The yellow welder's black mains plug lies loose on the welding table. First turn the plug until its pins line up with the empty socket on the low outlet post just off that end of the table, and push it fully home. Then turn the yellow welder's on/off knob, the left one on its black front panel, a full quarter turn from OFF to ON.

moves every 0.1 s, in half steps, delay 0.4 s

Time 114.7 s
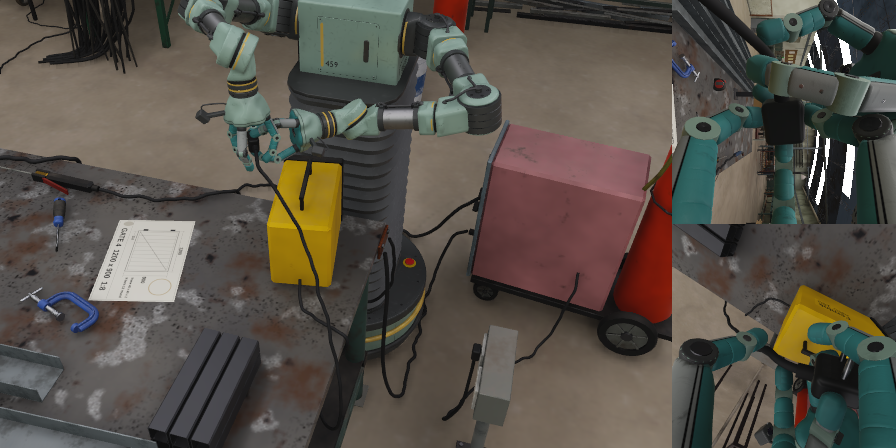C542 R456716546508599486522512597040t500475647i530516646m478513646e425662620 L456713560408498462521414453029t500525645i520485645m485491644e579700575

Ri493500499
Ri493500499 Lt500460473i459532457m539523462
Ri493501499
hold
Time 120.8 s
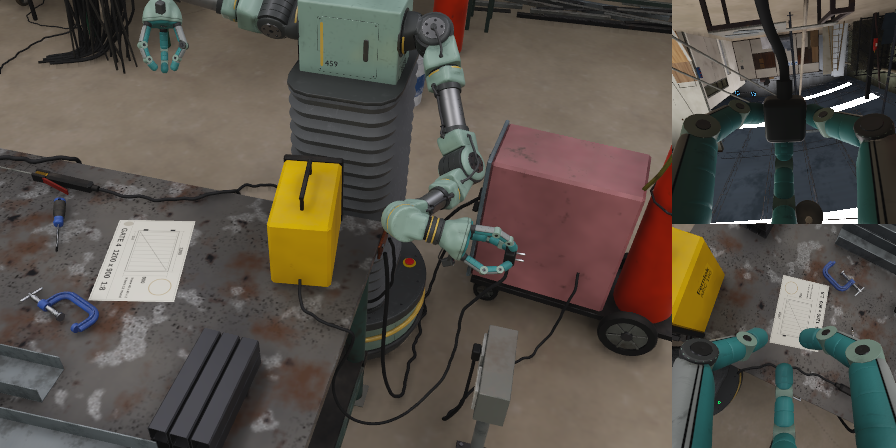C542 R398699615502581442405520524035t500475647i521512646m478513647e370683706 L593754517596513473520539590030t500527645i523488645m486492645e578753590

hold
R505498503
R503504503e498508492 L502504501e497502497
R503512503e498516492 L502512501e497512497
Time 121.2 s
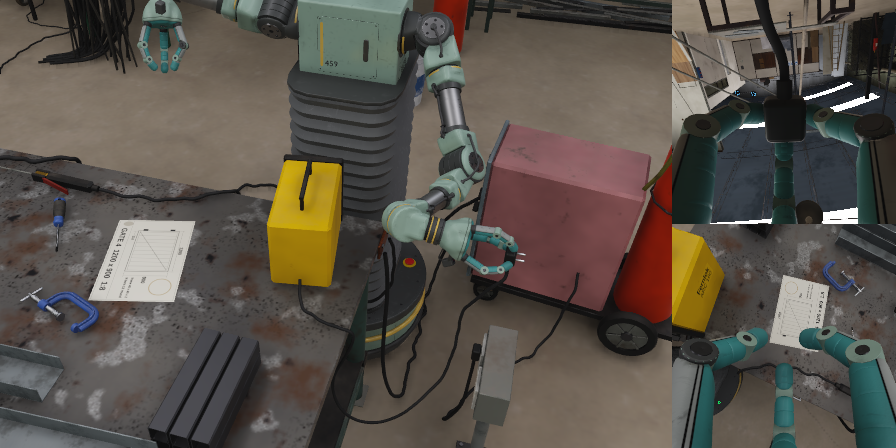C542 R398699615502581442405520524035t500475647i521512646m478513647e370683706 L593755517596513473520539590030t500527645i523488645m486492645e578753590

R502522501e498528492 L502522501e497522497
R502532501e501534494 L500532502e498534499
R502540501e501542494 L500540502e498542499
R502550501e501550496 L501550504t501464478i466527470m515517488e498550499
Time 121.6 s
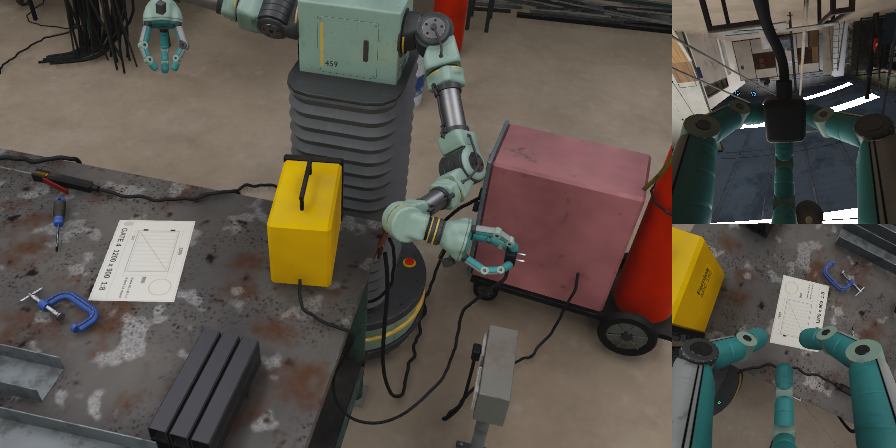C542 R398699615502581442405520524035t500475647i521512646m478513647e370684706 L594755517596513473520539590030t500527645i523488645m486492645e578753590

R503558503e499556496 L501560504e498556499
R503566503e500562498 L503568503e496560499
R503568503e500564498 L502570501e496560499
R502564501e499562496 L502564501e496560499
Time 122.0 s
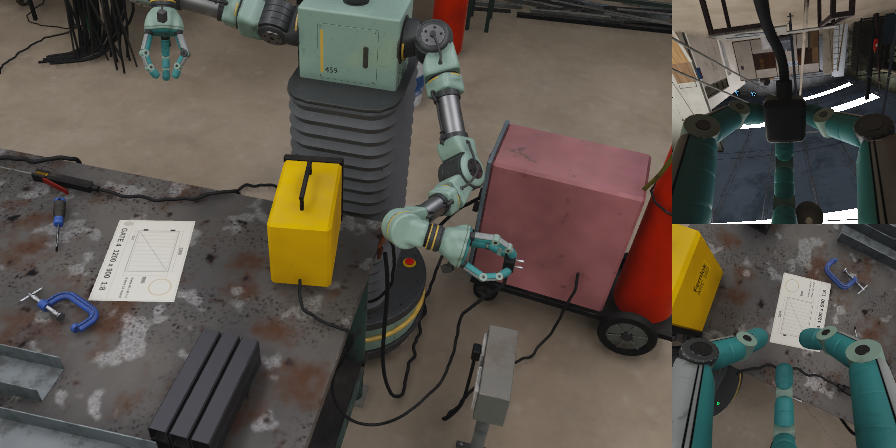C542 R398705615502581442405520524035t500475647i521512646m478513647e370688705 L594760517596513473520539590030t500527645i523488645m486492645e578757590

R502560501e499560496 L500560502e496558499
R502558501e499558496 L502556501e498556499
R502556501e499556496 L502556501e498556499
R503554503e501554496 L502554501e497556497
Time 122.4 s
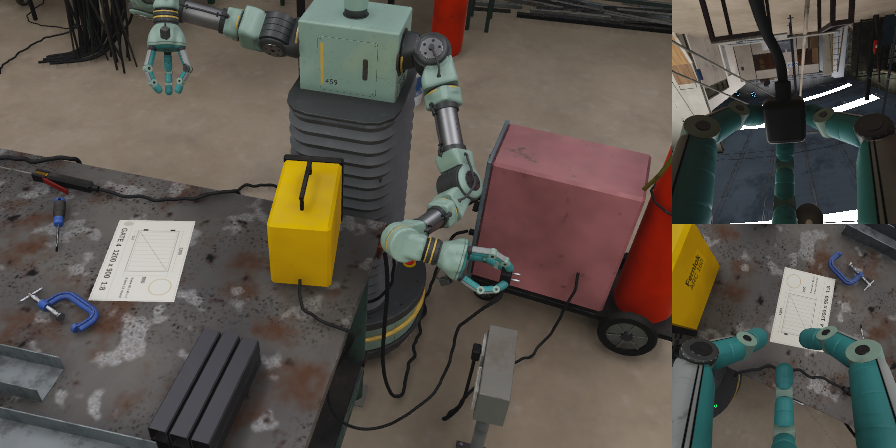C542 R398715615502581442405520524035t500475647i521512646m478513647e370698706 L594771517596513473520539590030t500527645i522487645m485492645e578767590

R503556503e499558496 L503558503e498558499
R502556501e499556496 L501556504e498556499
R502554501e499556496 L501554504e498554499
R500552502e501552496 L500552502t501464478i468529470m515516489e497552497
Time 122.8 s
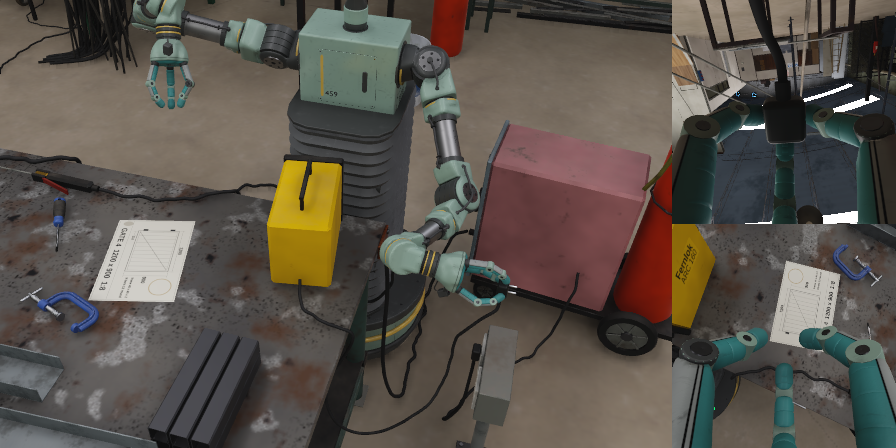C542 R398725615502581442405520524035t500475647i521512646m478513647e370708706 L594781517595513473520539590030t500527645i522487645m485492645e578776590

R500550502e501552496 L502550501e497554497
R502554501e501556498 L502554501e497556497
R502558501e499558496 L502558501e498558499
R502558501e499558496 L502560501e498558499
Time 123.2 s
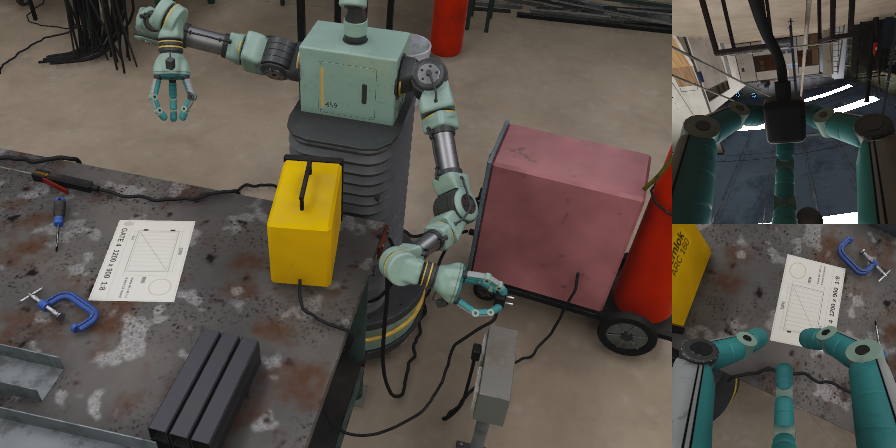C542 R398734615502581442405520524035t500475647i521512646m478513647e370717706 L593790517595513473520539590030t500527645i522487645m485492645e578785590

R503556503e499558496 L502556501e498556499
R503554503e499556496 L500554502e498556499
R503556503e500556498 L500556502e498556499
R502558501e500558498 L500558502e498558499
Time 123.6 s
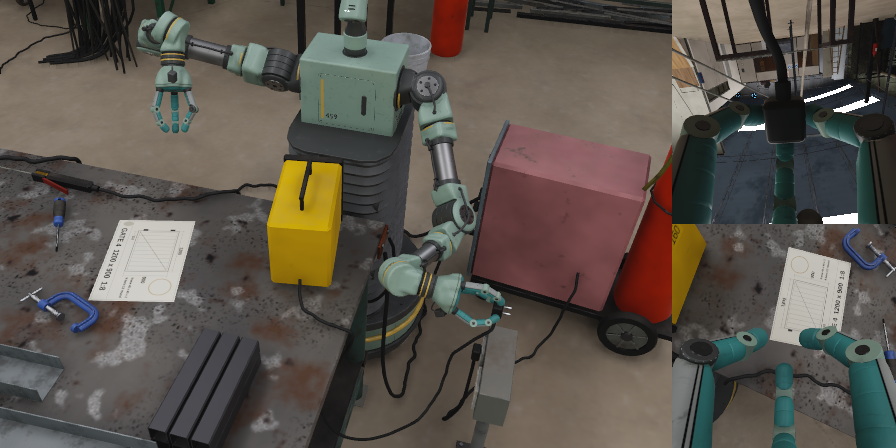C542 R398744615502581442405520524035t500475647i521512646m478513647e370728706 L594800517596513473520539590030t500527645i522487645m485492645e578797590

R502560501e500558498 L500560502e498560499
R502560501e499560496 L502560501e498560499
R502558501e499560496 L502560501e498560499
R500556502e499558496 L502558501t501463478i468530470m514515490e498558499
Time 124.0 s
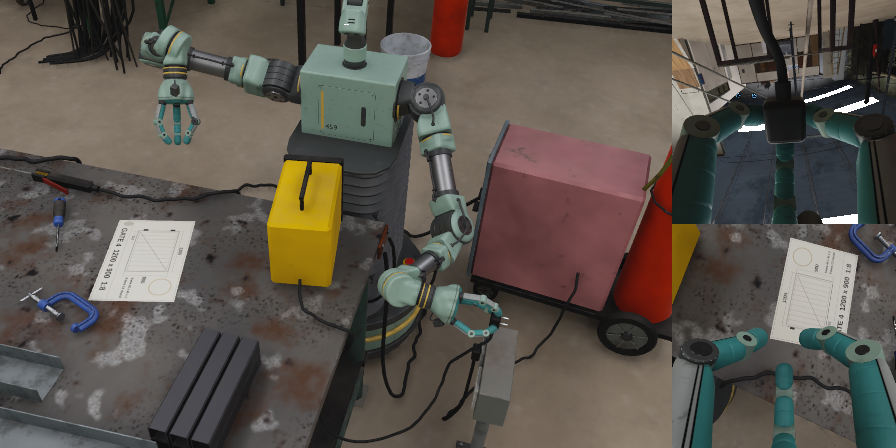C542 R398752615502581442405520524035t500475647i521512646m478513647e370735706 L594808517595513473520539590030t500527645i522487645m485492645e578803590

R500556502e499556496 L500556502e498558499
R500556502e500556498 L500556502e498558499
R502556501e501558496 L500556502t501464478e498558499
R502558501e499558496 L500558502e498558499
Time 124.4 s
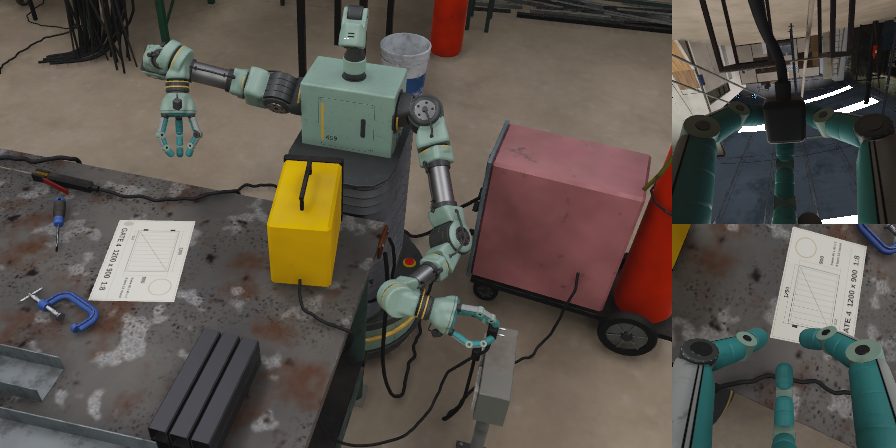C542 R399762615502581442405520524035t500475647i521512646m478513647e370745706 L594818517595513473520539590030t500527645i522487645m485492645e578813590

R502556501e499558496 L502556501e498558499
R502558501e500558498 L502558501e498558499
R502554501e499556496 L502556501e498558499
R502550501e501554496 L500552502e500556498
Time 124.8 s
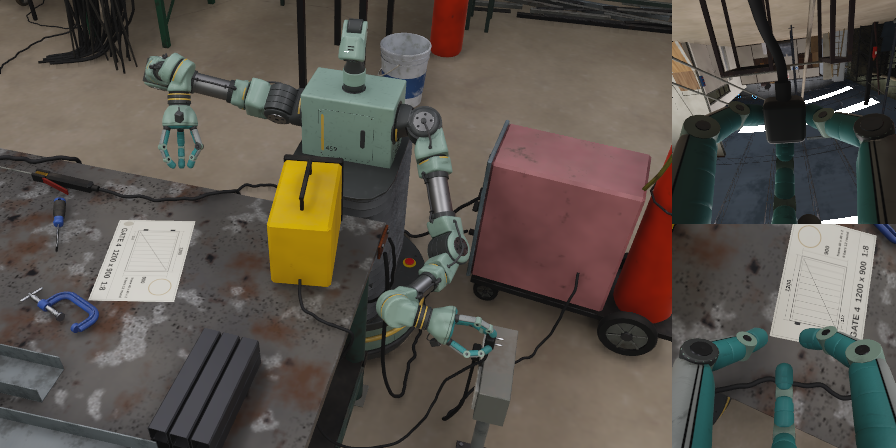C542 R398771615502581442405520524035t500475647i521512646m478513647e370754706 L594827517595513473520539590030t500527645i522487645m485492645e578822590

R502542501e501548494 L500542502e499552496
R502532501e501538496 L500532502e499540496
R502522501e501526496 L502522501e500528498
hold
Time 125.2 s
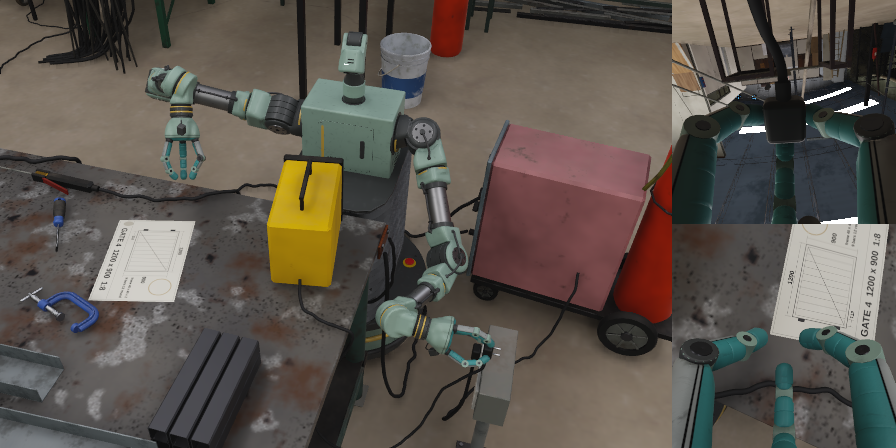C542 R398781615502581442405520524035t500475647i521512646m478513647e370765705 L594837517596513473520539590030t500527645i522487645m485492645e578834590

hold
R500500502
L500500502
R500500502
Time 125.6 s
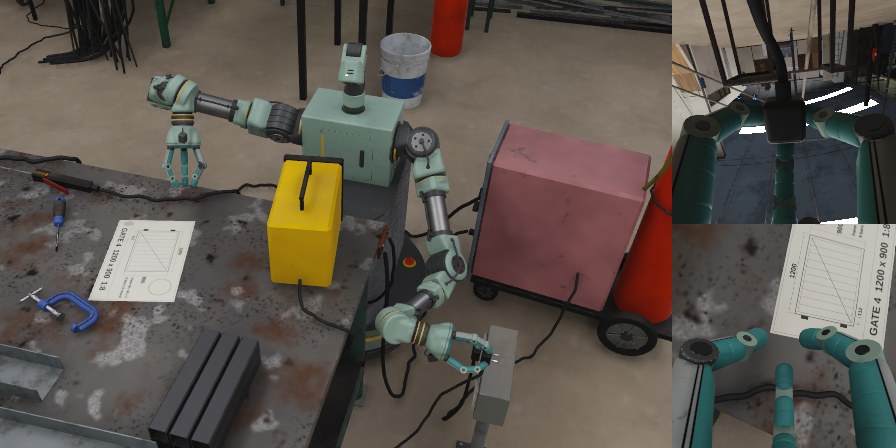C542 R398785615502581442405520524035t500475647i521512646m478513647e370770705 L594841517596513473520539590030t500527645i522487645m485492645e578839590

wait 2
L494514508498500500500
L485532516496498501500e477528514
L473554525e461544526
L465570533494496501500e450552531
L459584536494496501500
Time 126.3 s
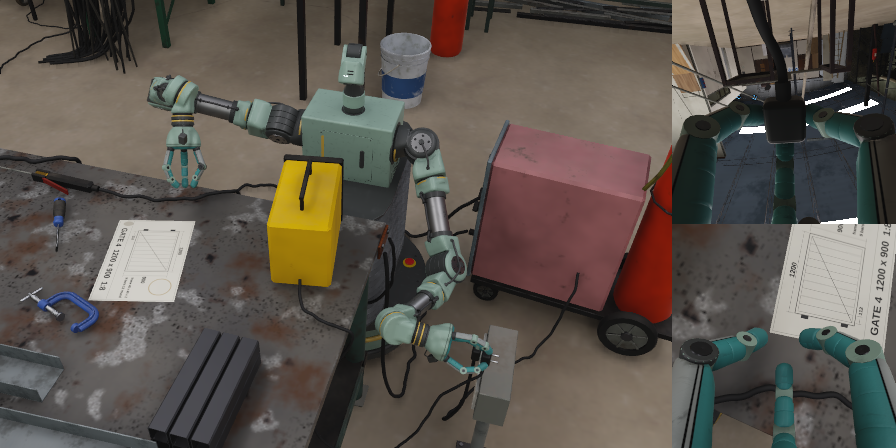C542 R398786615502581442405520524035t500475647i521512646m478513647e370771705 L594842517596513473520539590030t500527645i522487645m485492645e578840590

L456596539493494504500
L460602538493496504500
L463606536495496503500
L476608528
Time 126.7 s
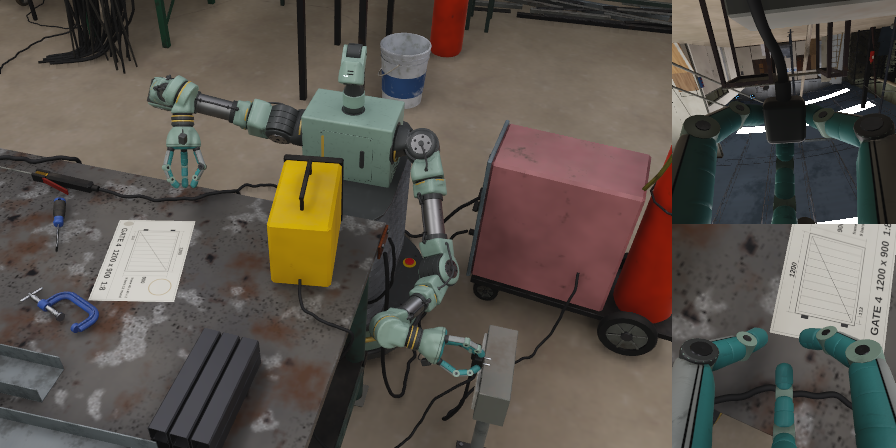C542 R398786615502581442405520524035t500475647i521512646m478513647e370771705 L589850520596512474519541589030t500527645i522487645m485492645e574845593

L486604518496498501500
L496592509498498500500t501464477
L501578504t501463477
L502558501t501464478
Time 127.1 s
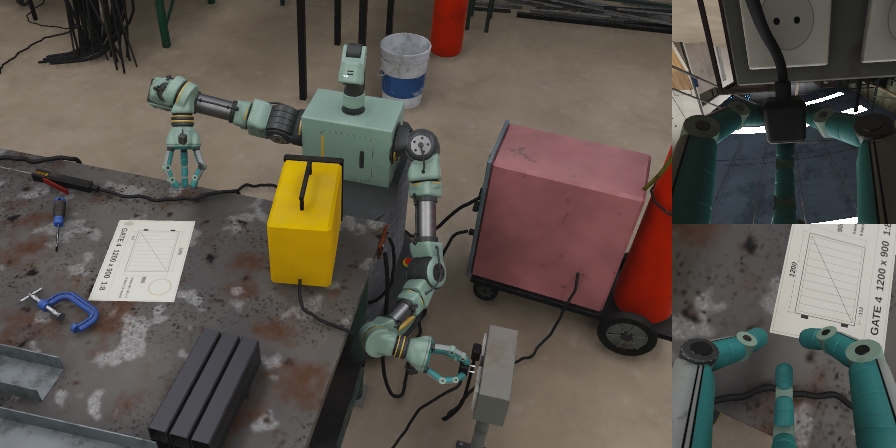C542 R398786615502581442405520524035t500475647i521512646m478513647e370771705 L583868526596513476516545588030t500527645i522487645m485492645e564853599

L504542501
L504524501
hold
hold
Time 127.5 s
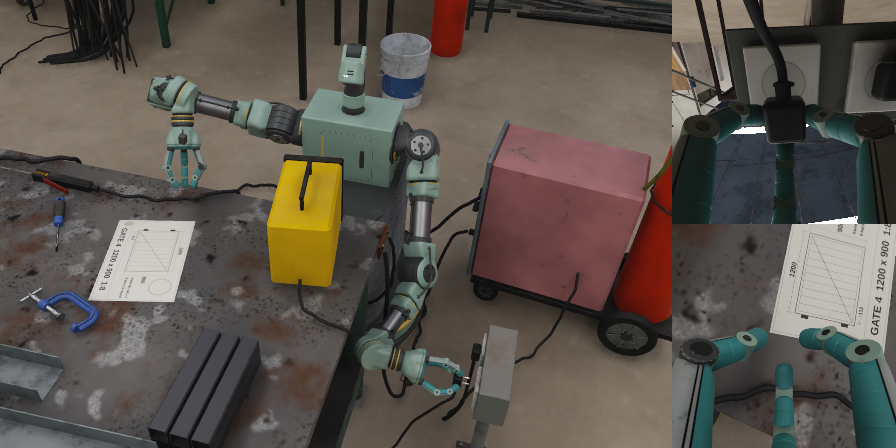C542 R398786615502581442405520524035t500475647i521512646m478513647e370771705 L582881527596513476515546588030t500526645i522487645m485492645e560854600

hold
hold
L504496501
L509494502504502501500
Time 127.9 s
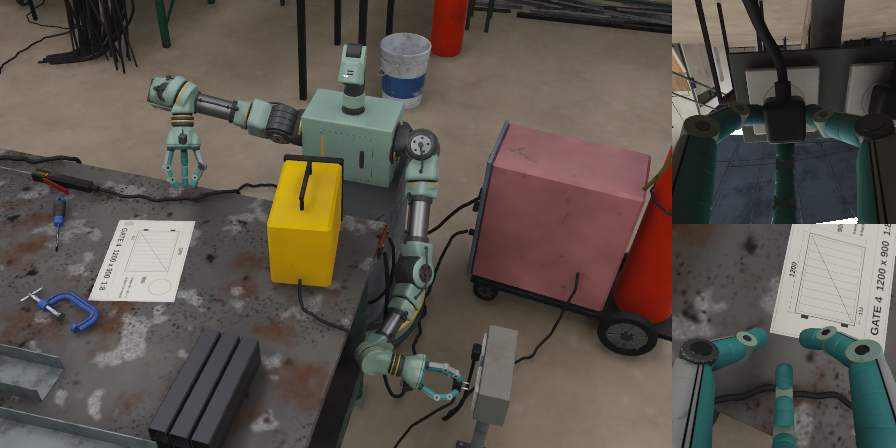C542 R398786615502581442405520524035t500475647i521512646m478513647e370771705 L582885527596513476515546588030t500526645i522487645m485492645e557853599

L511492502506502501500
L512494499
L512496499
L512498499
L510496500
L510498500
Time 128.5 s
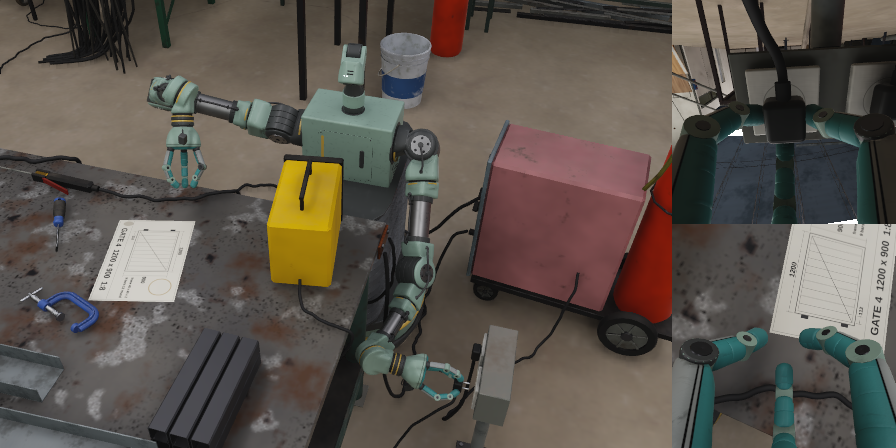C542 R398786615502581442405520524035t500475647i521512646m478513647e370771705 L583885527596513476516545588030t500526645i522487645m485492645e559853599

L510498500
L510498500e506492492
L508496498
L508496498
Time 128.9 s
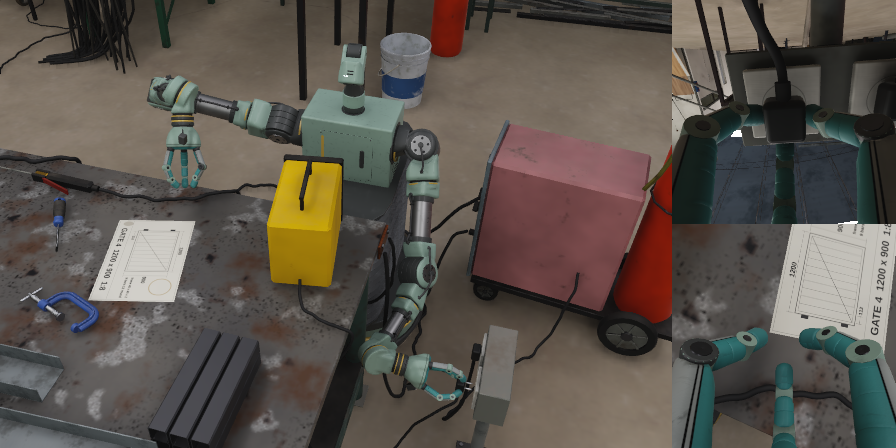C542 R398786615502581442405520524035t500475647i521512646m478513647e370771705 L585885527596514476516543589030t500526645i522487645m485492645e560853599

L508496500
L508498500
L508498500
L508498500
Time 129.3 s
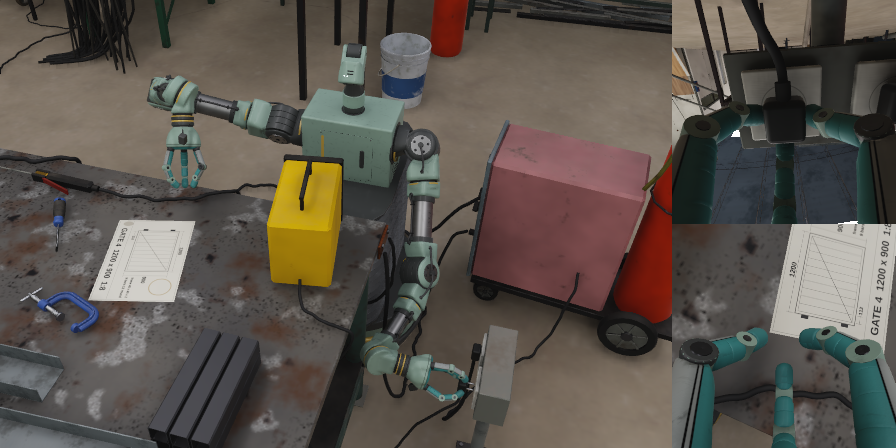C542 R398786615502581442405520524035t500475647i521512646m478513647e370771705 L586885526596514476516543589030t500526645i522487645m485492645e561853599

hold
hold
Lt501464478
hold
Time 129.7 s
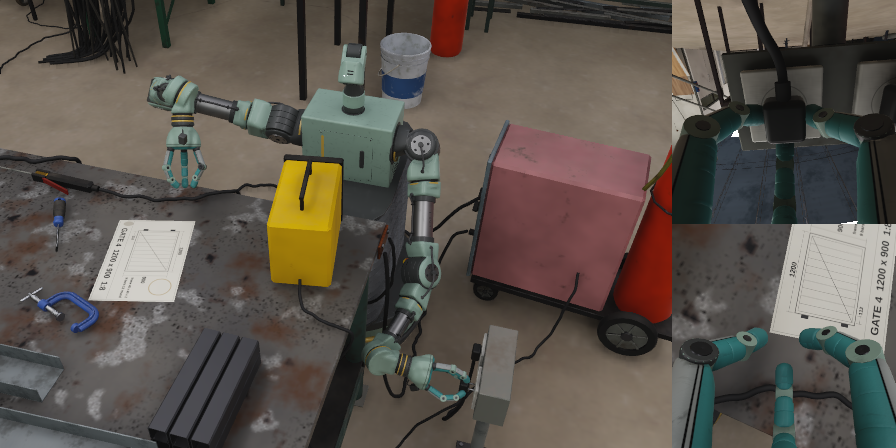C542 R398786615502581442405520524035t500475647i521512646m478513647e370771705 L587885526596514476516543589030t500526645i522487645m485492645e562853599

hold
L506498501
L508498500
L512496497
L514496497t501461475i464531464m519517486
L518496496t501458471i461532458m524519481
L520498497t501458469i458533452m528521476
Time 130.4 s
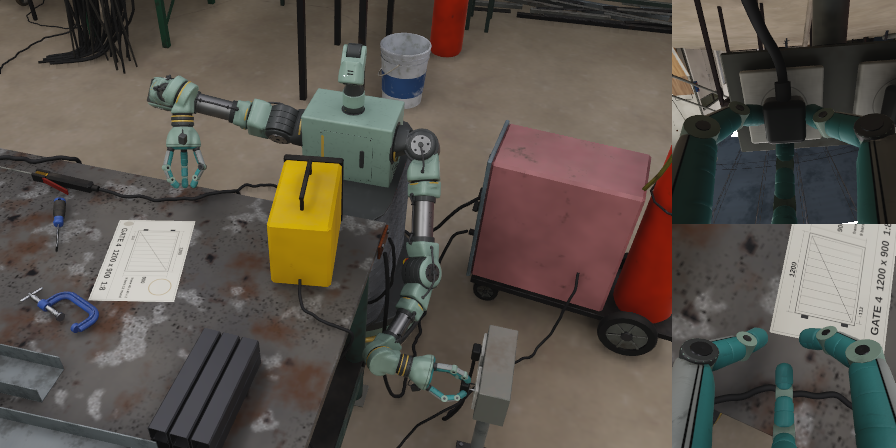C542 R398786615502581442405520524035t500475647i521512646m478513647e370771705 L588885526596514476516543589030t500526645i522487645m485492645e563853598

L522498497t501459472m528521477
L522498497t501459472
L520496497t501459472
L522496497
